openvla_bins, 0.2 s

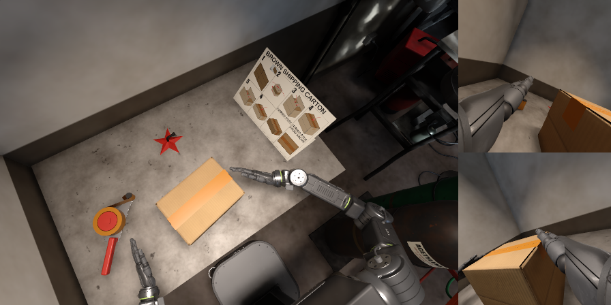R 55 136 900, -75 66 8, -66 -75 2, 25, tips 46 87 63, 23 120 81, 4 129 86, -15 121 82, -34 103 72. L -250 337 835, 39 -68 62, 82 56 9, 25, tips 47 -87 63, 22 -121 81, 4 -129 86, -15 -122 82, -34 -103 72. Base. Camera 1821, 8 -34 -94

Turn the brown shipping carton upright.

128 131 138 111 112 139 77 128 128 128 128 128 128 128 128 128 128 128 128 128 128 128 149 129 131 141 150 143 81 128 128 128 128 128 128 128 128 128 128 128 128 128 128 128 128 128 128
